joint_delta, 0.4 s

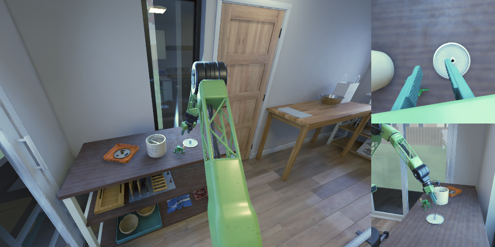R joints 14 41 94 28 23 -48, 988 -191 982, 44 8 -90, 17 -98 0, 48. Torso joints 625. Camera 26 163 1578, 84 -31 -44, -35 -94 0

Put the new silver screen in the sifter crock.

R531530506539467467500
